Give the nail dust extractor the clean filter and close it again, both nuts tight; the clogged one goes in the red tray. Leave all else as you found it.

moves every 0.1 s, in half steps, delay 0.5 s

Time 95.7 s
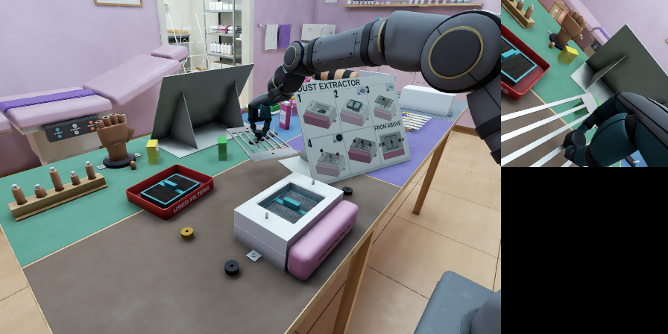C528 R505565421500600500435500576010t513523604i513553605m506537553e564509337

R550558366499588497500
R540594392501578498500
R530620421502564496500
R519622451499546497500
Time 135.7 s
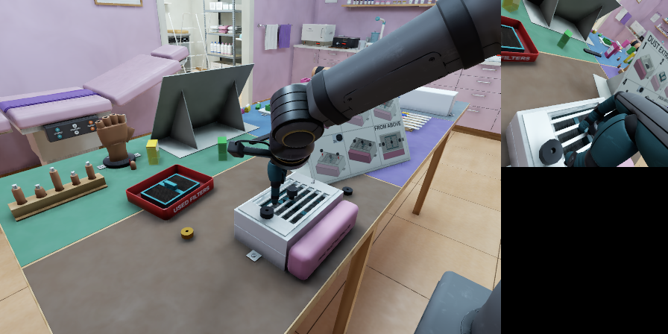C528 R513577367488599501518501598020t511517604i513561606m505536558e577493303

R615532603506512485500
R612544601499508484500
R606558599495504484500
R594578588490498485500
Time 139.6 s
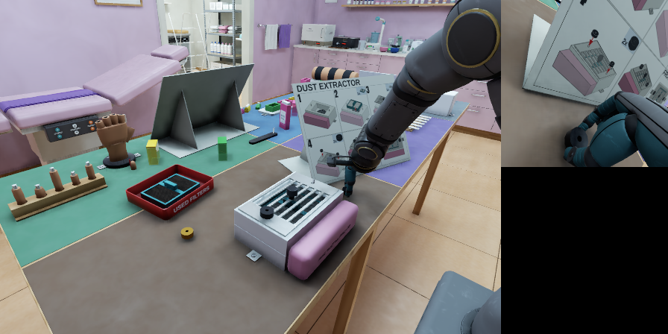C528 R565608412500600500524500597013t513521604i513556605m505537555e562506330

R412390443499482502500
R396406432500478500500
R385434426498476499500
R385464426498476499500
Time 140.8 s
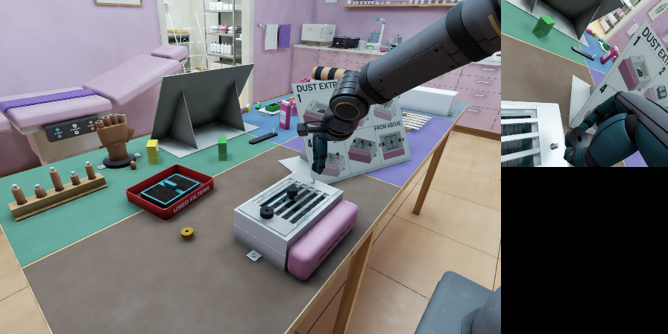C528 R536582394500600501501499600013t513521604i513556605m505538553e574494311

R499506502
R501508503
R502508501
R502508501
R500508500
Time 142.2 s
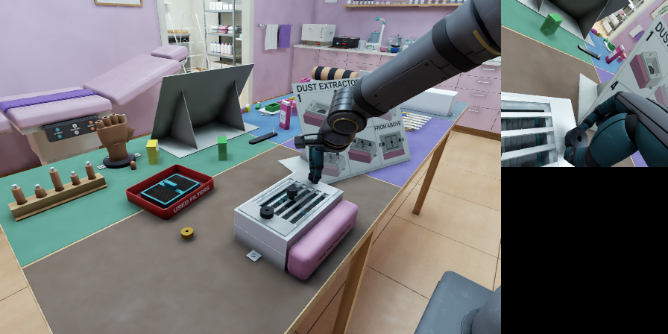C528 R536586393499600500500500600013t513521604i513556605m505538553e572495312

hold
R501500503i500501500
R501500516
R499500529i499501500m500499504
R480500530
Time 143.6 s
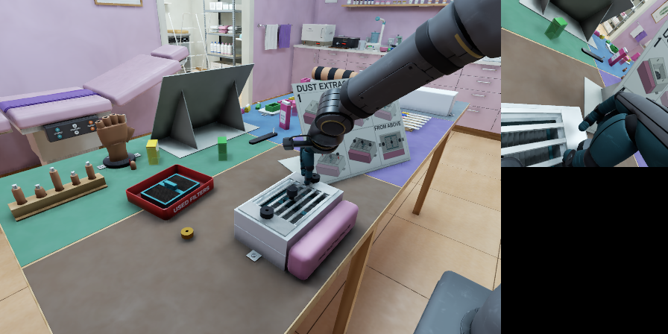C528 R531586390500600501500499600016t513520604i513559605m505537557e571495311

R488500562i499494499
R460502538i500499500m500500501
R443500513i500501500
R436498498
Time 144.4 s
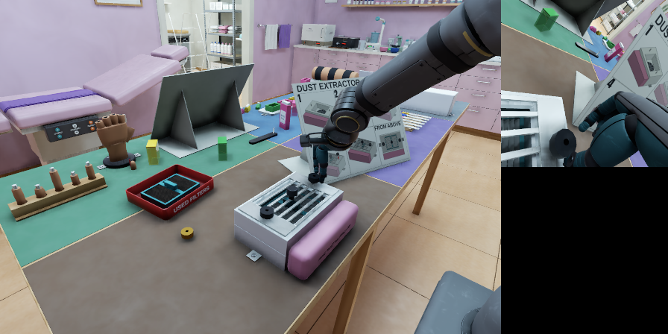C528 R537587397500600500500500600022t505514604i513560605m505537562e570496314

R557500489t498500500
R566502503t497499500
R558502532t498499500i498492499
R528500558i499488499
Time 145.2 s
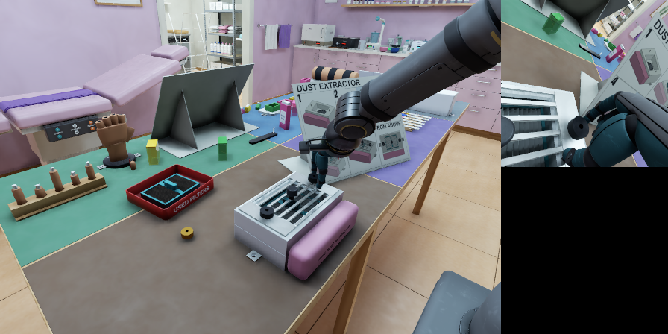C528 R540587390499600500500500600019t513519604i513564605m505537562e575494309

R446498470t510505500
R469500443t514512500
R510502442
R541500465t501502500
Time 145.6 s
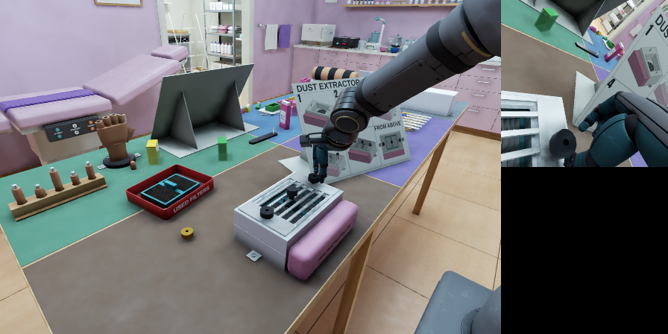C528 R537587397500600500500500600022t504514604i513559605m505537562e570496314

R558500488t498499500
R566502503
R559502533
R530500559i498488499
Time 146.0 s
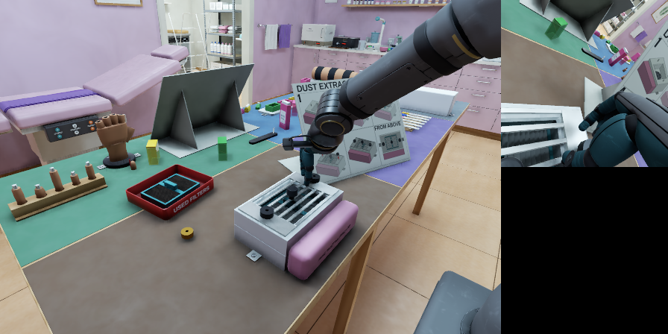C528 R531587390499600501500499600017t515519604i513560605m505537562e570495311

R488500562
R460500538i500499500
R442500512
R436498498
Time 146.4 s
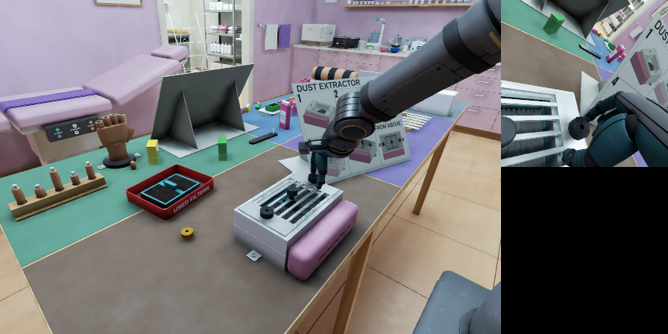C528 R540587391499600500500500600019t513518604i513562605m505537562e575494309

R446500470t510505501
R469500443t514512501
R512502443
R541498465t501503500
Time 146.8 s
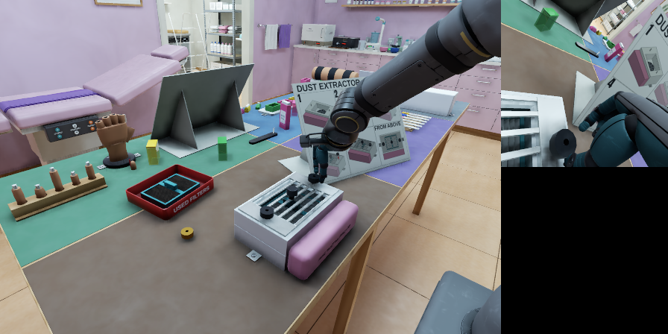C528 R537587397500600500500500600022t505514604i513560605m505537562e569496314

R557500489t498499500
R566502503
R559502533t498499500
R533500558i498488499
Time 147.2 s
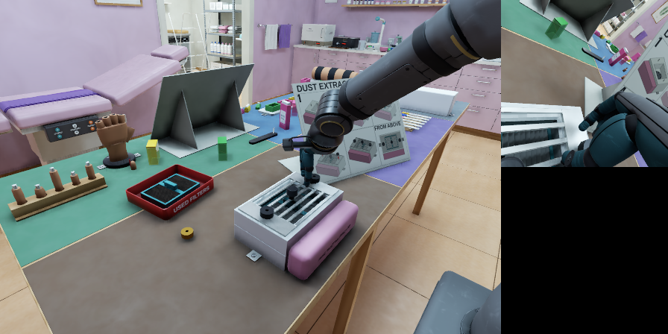C528 R531587390499600501500499600017t515519605i513560605m505537562e570495311

R510500564
Ri500499500
hold
Ri500501500
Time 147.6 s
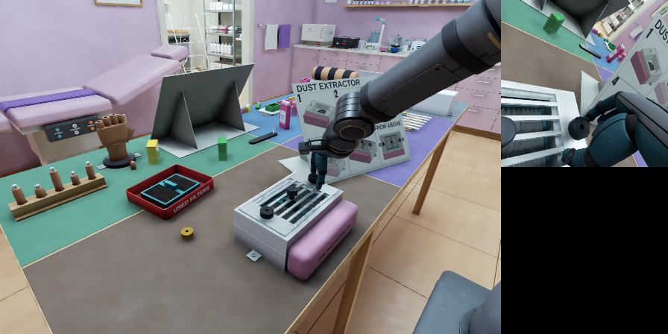C528 R540587390499600500500500600020t513518605i513564605m505537562e575494309

hold
R499500502
R488500501
R470498498
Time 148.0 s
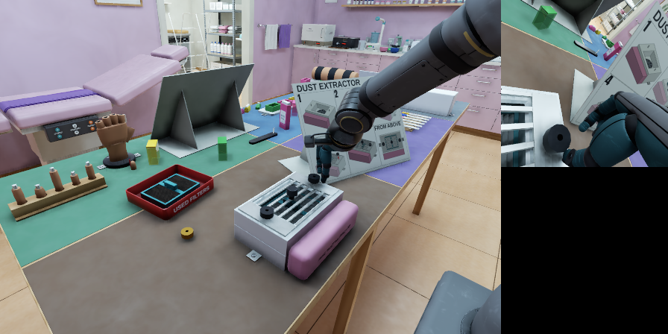C528 R541587398499600500500500600018t513518605i513560605m505537562e571495313

R449498498
R436498501
R439498484t507500500
R452498450t515503501
R482498439t519511501
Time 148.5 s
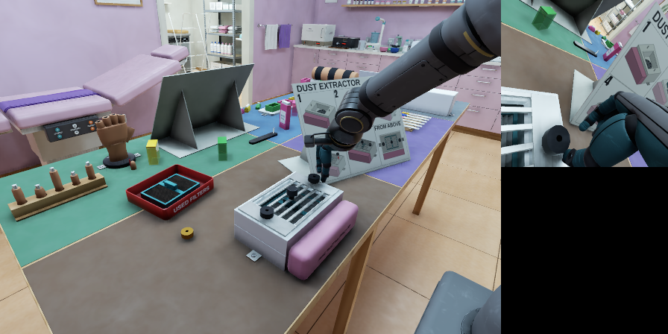C528 R540587398499600500500500600018t513518605i513560605m505537562e570496313

R526500455t507506500
R551500479t500502500
R564502495t497500500
R566502516
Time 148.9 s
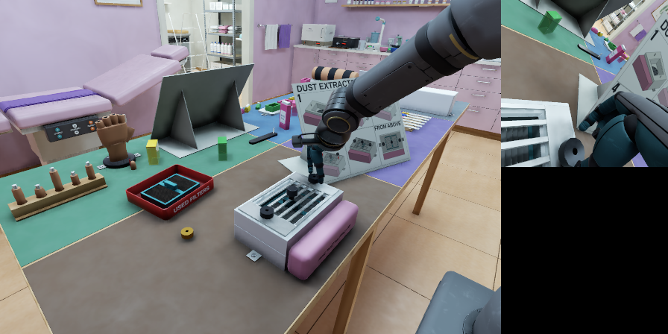C528 R532587396500600500500500600027t504509604i513560605m505537562e567496313

R547502547t498500500i499489500
R508500563i500489499
R471500550t499500500i500498500
R449500525
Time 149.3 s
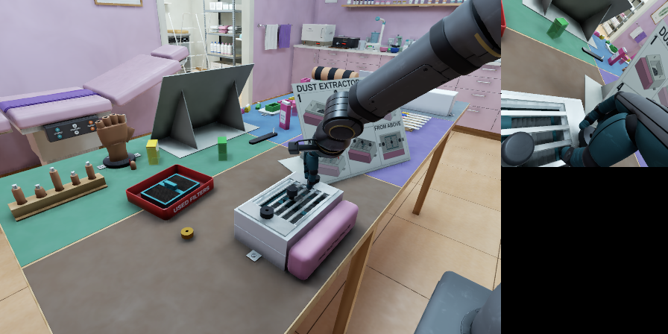C528 R533587389499600501499499600021t515518604i515566606m505537562e573494309

R437498508
R439498486t507503500i500501500
R455498452t513508501
R489500440t514514500
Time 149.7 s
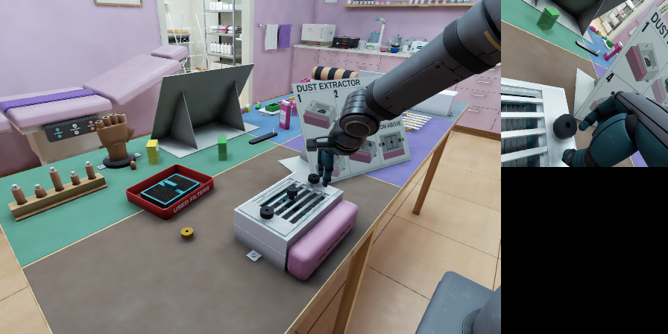C528 R540587396499600500500500600017t513518604i513559605m505537562e570495312

R528500451t504506500
R550500479t499501500
R564500495t497498500
R564502515
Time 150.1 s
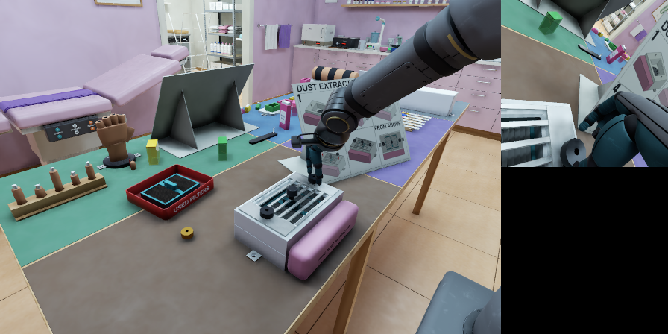C528 R532587396499600500500500600026t508510605i513560605m505537562e567496313

R547502547i497489499
R505500564i499489499
R472500553i500497500
R449500525i500501500
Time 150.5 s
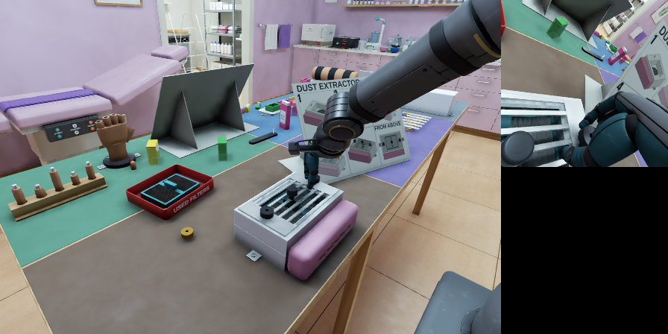C528 R533587389499600501499499600020t514520605i515567606m505537562e573494309

R437498508t501501500i500502500
R440500485
R455500452t512509500
R490500441t512515500
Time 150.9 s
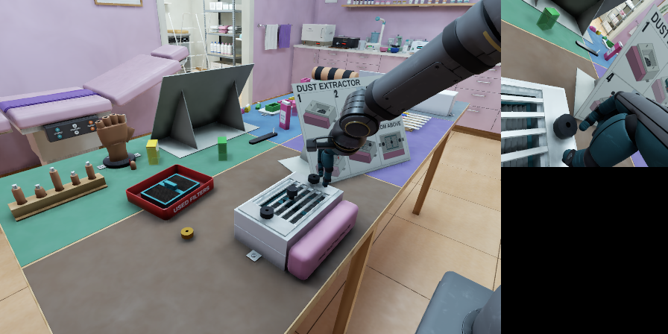C528 R540587396499600500500500600018t513518604i512559605m505537562e570496312

R527500453t504506500
R552500478t499501500
R562502494t498498500
R564502515t498498500i499496500
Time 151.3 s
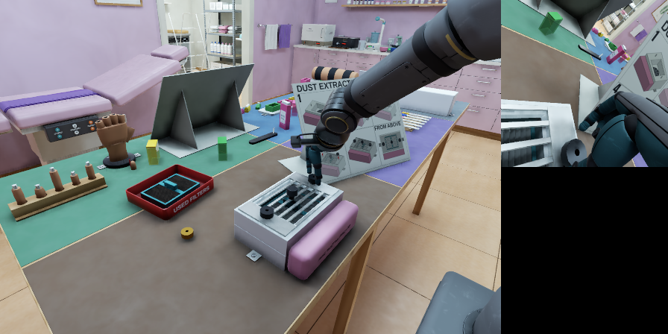C528 R532587396500600500500500600026t508511605i513561605m505537562e566497312

R545500548i499488499
R507498565i500489499
R473500551i500497500
R449502523i500501500
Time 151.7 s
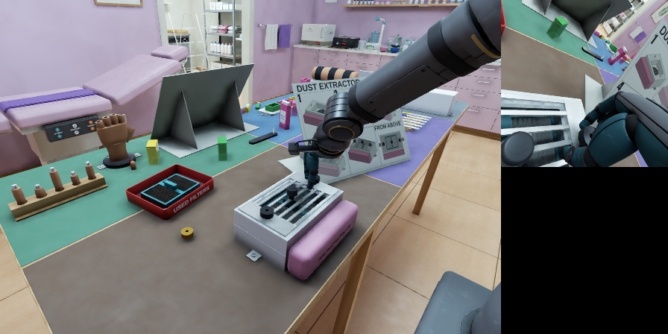C528 R534587389499600501499499600020t514520604i514568606m505537562e572494309

R438500506
R439500486
R454498454t513508501
R489500440t513514500
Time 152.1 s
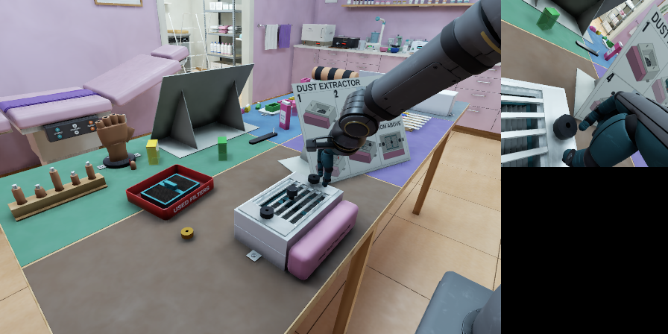C528 R540587396499600500500500600017t513518604i513559605m505537562e569496312

R528500451t505506499
R552500478t499501500
R562502494
R563502517
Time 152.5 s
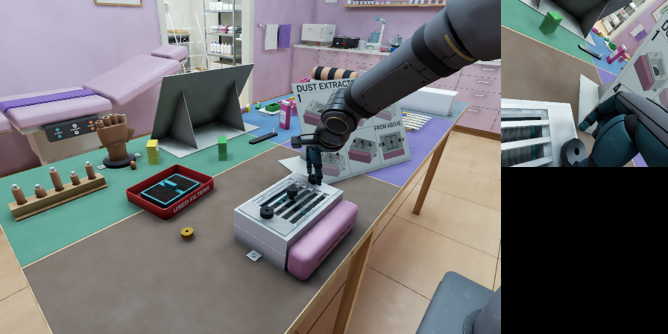C528 R532587396500600500500500600026t508510604i513560605m505537562e566497312

R545502548t499499500i498488499
R508500563i499489499
R471500550i499497500
R449500523i500501500
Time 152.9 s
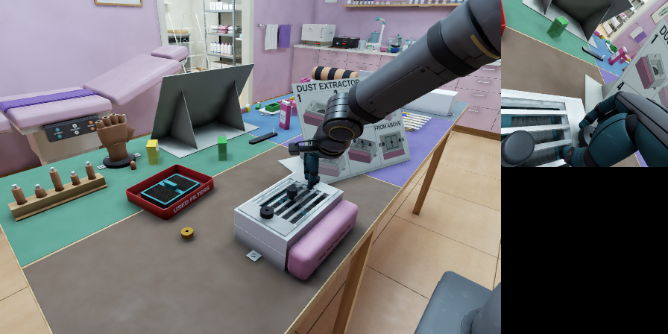C528 R534587389499600501499499600020t514519604i515568606m505537562e572494308

R437498508
R439500486
R454498454t512508500
R489500440t513514500
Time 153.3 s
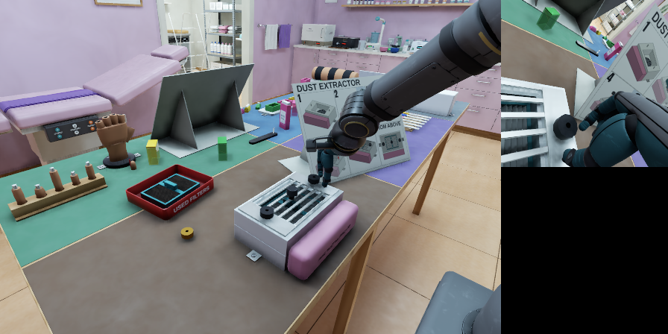C528 R540588397500600500500500600018t512518604i513559605m505537562e569496312

R528500451t504506500
R552500478t500501500
R562502494t497499500
R564502515
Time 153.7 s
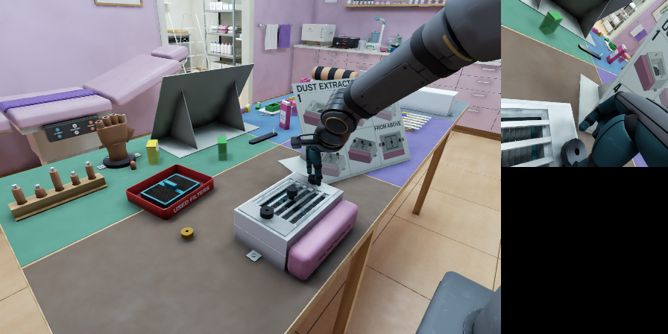C528 R532587396499600500500500600026t508510605i513560605m505537562e565497312

R547500549i497488499
R519498564i499489499
R504500554i500497500
R500502527i500501500
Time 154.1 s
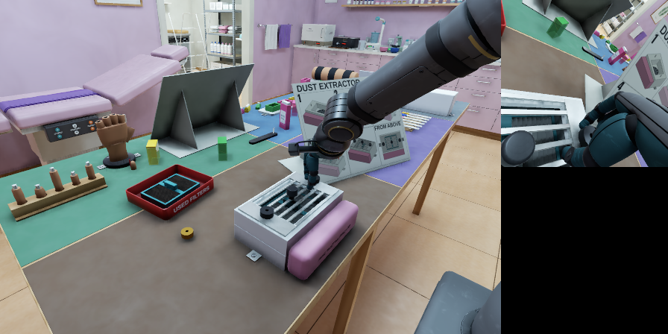C528 R535587389499600501499499600022t514519604i515570606m505537562e571494308

hold
hold
hold
R480498499
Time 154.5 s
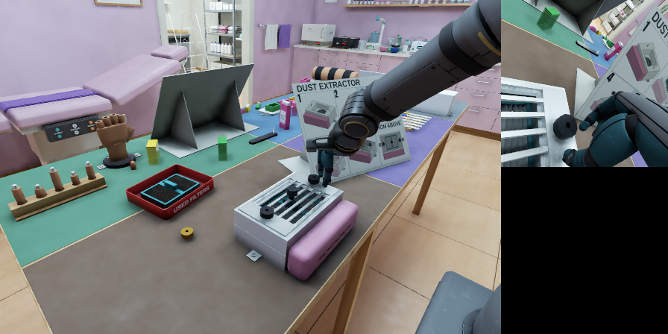C528 R541587396499600500500500600017t513518604i512559605m505537562e569496312

R459496497
R440496498
R435498495
R444498469t511501501
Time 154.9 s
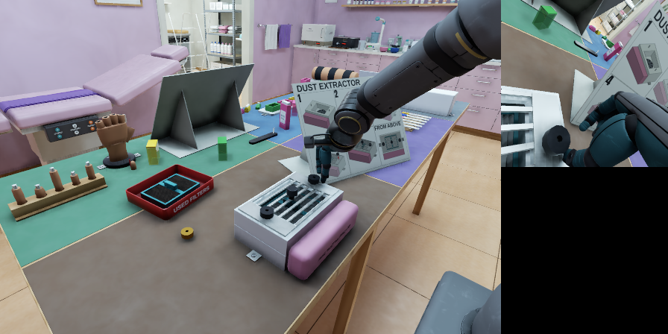C528 R541588398499600500500500600018t513518604i512561605m505537562e569496312

R463498440t518507501
R506500445t515511500
R541500465t502504500
R560500489t497501500
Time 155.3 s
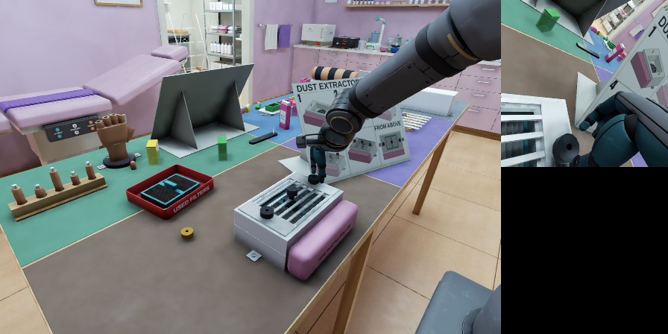C528 R535587397500600500500500600024t499512603i512561605m505537562e566497312

R566502503t496499500
R559502533i499493500
R530500559i499487499
R488498562i500494500
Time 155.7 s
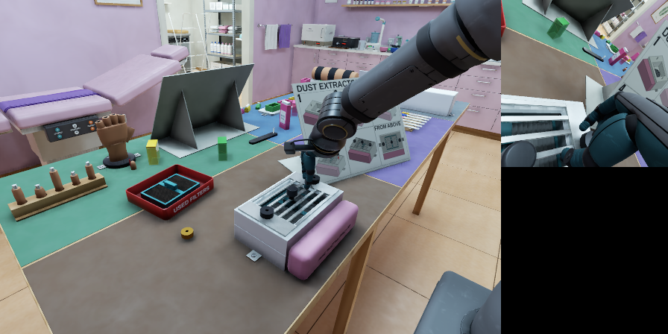C528 R532587389499600501500499600018t517519604i513563605m505537562e569495308

R458500537i499499500
R442500512i500501500
R436500498
R446500470t510504501i500501500
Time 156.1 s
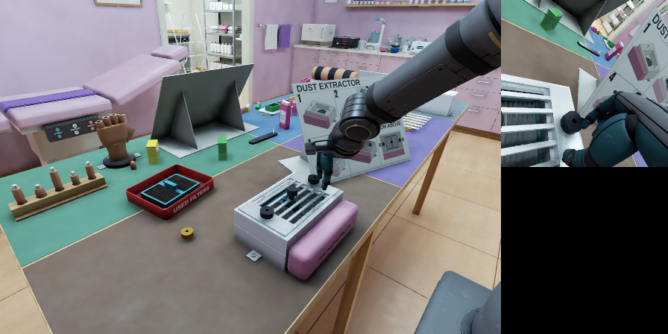C528 R541587393499600500500500600018t513518604i513561605m505537562e571495309

R463498440t518507502
R503498443t518512501
R535500467t504504500
R537500506t498500500
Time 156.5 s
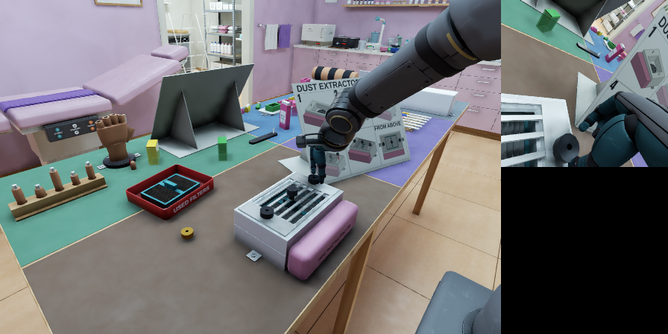C528 R536587397500600500500500600023t498513603i513560605m505537562e565497312

R527502530t496502500i499496500
R522502532t497505500i498500500
hold
Rt499505500
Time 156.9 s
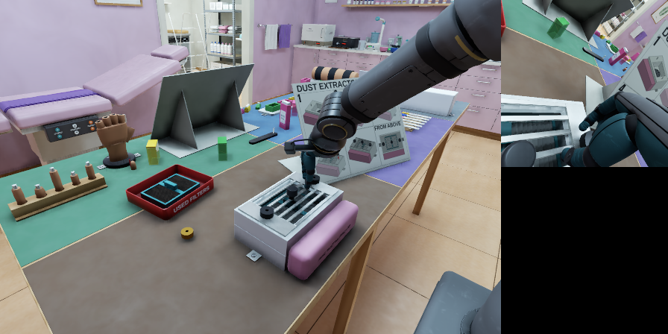C528 R532587389499600501500499600018t517519605i513562606m505537562e568495308

Rt500503499i500495499
Rt500510497i501488497m500500499
Rt501517494i502482495m500500497
Rt501521493i502481494
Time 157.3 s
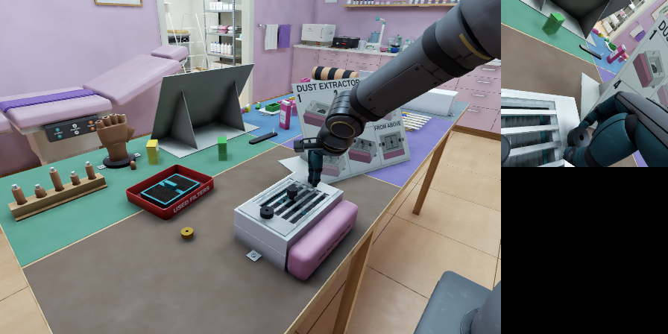C528 R536587393499600500500500600016t513521605i513562606m505537562e568496309

R501500503500504500500i502483495m500500497
R501500503500524500500t502520493m500500497
R501498503500546500500
R501498503500564500500m500500497
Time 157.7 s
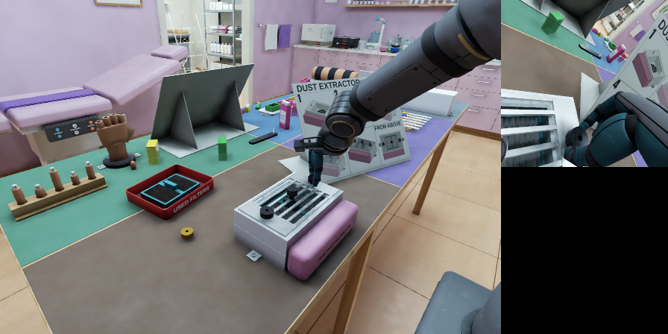C528 R535587393499600500500500600012t513522604i513557604m505537560e568496309

R501498503500572500500
R502500501500574500500
R502500501500570500500t507521494m500500498
R502500501500550500500
hold
